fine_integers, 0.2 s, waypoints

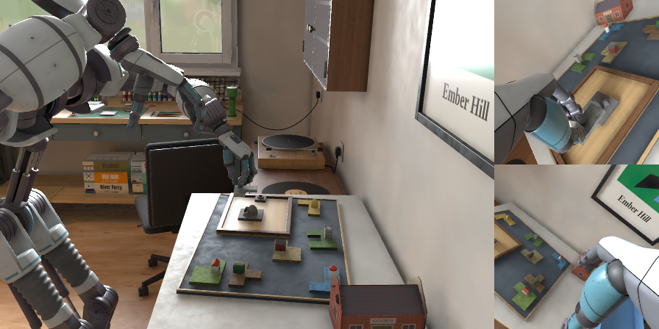R 484 -309 449, 0 0 -100, 97 25 0, 119, tips 21 -14 152, 30 130 154, 6 130 155. L 556 252 112, 3 -1 -100, -93 37 -3, 7, tips 22 -46 152, 33 -71 154, 9 -74 154. Camera 820 -1334 716, -14 94 -32, 99 15 1
48433,-30874,44875,-19229,-24813,-55,11900,2129,-1362,15190,2993,12961,15359,577,13028,15451,55605,25172,11201,-17522,25797,-401,669,2231,-4570,15246,3325,-7149,15365,930,-7410,15445

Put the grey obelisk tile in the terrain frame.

48421,-30860,44881,-19240,-24823,-10,11900,2125,-1353,15192,2996,12954,15362,572,13023,15453,54359,30622,8601,-16844,26253,-411,0,2227,-5454,14956,3332,-6945,15296,888,-6732,15145
